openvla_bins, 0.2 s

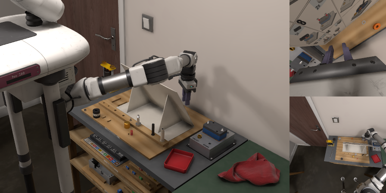R 199 20 1769, -1 87 50, -26 -48 84, 28. Base. Camera 1018, 0 -87 -50

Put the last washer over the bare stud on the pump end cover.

109 123 161 128 128 128 66 128 128 128
